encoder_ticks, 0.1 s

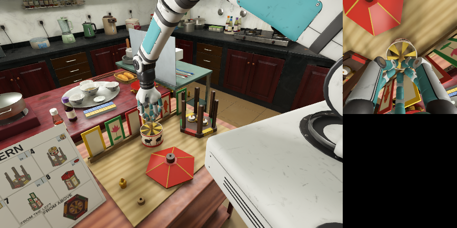R joints -18 58 80 0 42 4, 648 196 155, 0 -1 -100, 97 24 0, 23, tips 0 -19 146, 18 -6 146, 12 15 147, -11 16 147, -18 -6 147. Torso joints 863. Base. Camera -47 360 642, 77 -29 -56, -38 -93 -3
1839,2708,2961,2046,2525,2099,23,0,-19,146,18,-6,146,12,15,147,-11,16,147,-18,-6,147,863,0,0,2048

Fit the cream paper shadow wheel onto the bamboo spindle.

1834,2731,2944,2051,2517,2091,22,0,-19,147,18,-6,146,12,16,147,-11,15,146,-18,-6,146,863,0,0,2048
